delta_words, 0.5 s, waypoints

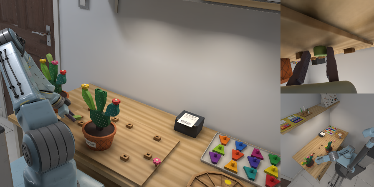R -280 649 1063, 60 77 22, -35 0 94, 36. Camera 1439, 4 42 91, 99 -10 0

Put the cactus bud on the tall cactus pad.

R right 3 down 2 near 1 close 20
